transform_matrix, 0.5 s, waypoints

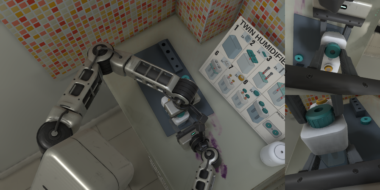R 437 225 61, -17 91 -38, 98 18 0, 51. L 437 225 147, 0 0 -100, -99 -15 0, 35. Base. Camera 258 -7 1108, 8 34 -94, 93 -36 -5
right matrix: -0.073 0.983 -0.168 0.437 0.371 0.183 0.910 0.225 0.926 0.004 -0.379 0.061; gripper: 0.051
left matrix: 0.150 -0.989 0.002 0.437 -0.989 -0.150 0.000 0.225 0.000 -0.002 -1.000 0.147; gripper: 0.035
base: 0.000 0.000 0.000

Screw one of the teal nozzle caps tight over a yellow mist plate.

right matrix: -0.074 0.983 -0.167 0.437 0.371 0.183 0.910 0.225 0.926 0.005 -0.378 0.061; gripper: 0.041
left matrix: -0.266 -0.964 0.002 0.437 -0.964 0.266 -0.001 0.225 0.001 -0.002 -1.000 0.147; gripper: 0.000
